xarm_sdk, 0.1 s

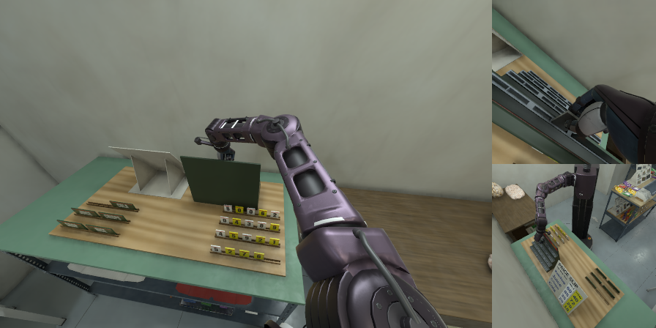R 620 -300 226, -21 21 -96, 63 -72 -29, 0, tips 12 32 104, 20 44 105, 5 46 105, -8 36 47, -18 35 42. Base. Camera 121 -54 683, 63 -46 -63, -59 -81 0
arm.set_servo_cartesian([620.1, -299.6, 226.2, -162.9, 1.3, 41.4])
arm.set_gripper_position(0)
arm.move_thumb(11.8, 32.3, 104.0)
arm.move_index(19.8, 43.8, 104.7)
arm.move_middle(5.3, 45.6, 104.8)
arm.move_ring(-8.2, 36.1, 47.2)
arm.move_little(-18.3, 34.9, 42.4)
base.move(0.0, 0.0, 0.0)

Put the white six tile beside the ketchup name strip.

arm.set_servo_cartesian([616.9, -296.4, 225.4, -162.9, 1.3, 41.4])
arm.move_thumb(13.1, 40.7, 101.1)
arm.move_index(18.5, 38.6, 102.5)
arm.move_middle(4.9, 41.8, 103.0)
arm.move_ring(-8.3, 36.2, 47.2)
arm.move_little(-18.0, 34.9, 42.3)
base.move(0.1, 0.0, 0.0)
